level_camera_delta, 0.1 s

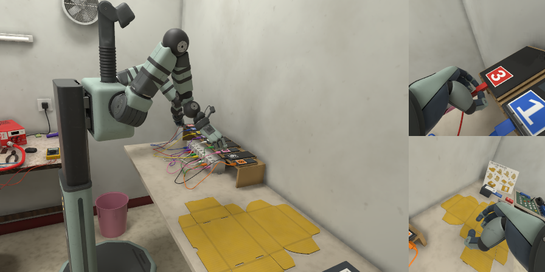R 102 410 1019, 42 87 25, 51 0 -86, 14, tips 14 21 90, 14 58 92, 5 37 63, -8 34 55. L -95 541 1661, 42 88 21, 45 0 -89, 6, tips 15 -25 91, 15 -52 92, 6 -36 62, -8 -34 55. Base. Camera 647, 3 33 94, 100 -8 0

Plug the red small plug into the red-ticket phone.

R500500500500500500501t500500500i500500500m500500500r501500500 L501500500500500500494t500497500i501504499m500500500r500500500 B500500500
